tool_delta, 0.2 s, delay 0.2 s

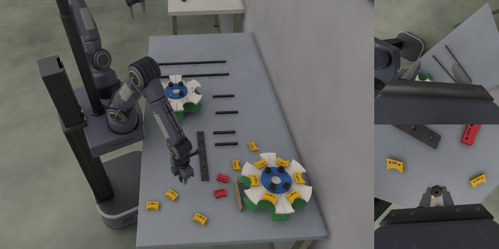R -34 1113 690, 1 100 0, 56 -1 -83, 26. L -292 814 1606, 0 100 0, 65 0 76, 81. Base. Camera 2036, -1 74 67, 100 1 0

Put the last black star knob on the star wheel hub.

R573409469501501410488 L500500500 B500500500
